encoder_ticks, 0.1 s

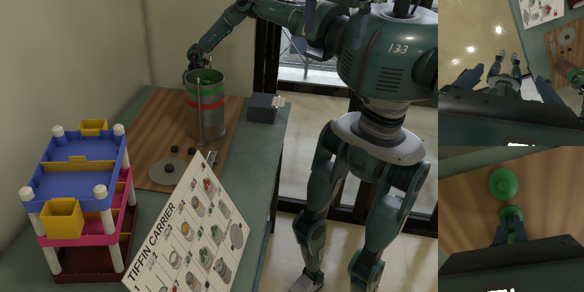R joints 58 96 -117 62 -51 43 -89, 145 -724 36, -2 -2 -100, -61 79 0, 14. L joints 153 10 -111 77 -29 100 -120, 352 16 587, 0 0 -100, 0 -100 0, 110. Torso joints 500. Base. Camera 1080 488 916, -53 -61 -60, -75 66 -1
2704,3140,716,2755,1471,2533,1031,14,3785,2163,781,2926,1712,3185,686,110,500,0,0,2048

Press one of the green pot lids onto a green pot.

2705,3154,736,2769,1444,2544,1048,0,3785,2164,781,2927,1712,3185,686,110,500,0,0,2048
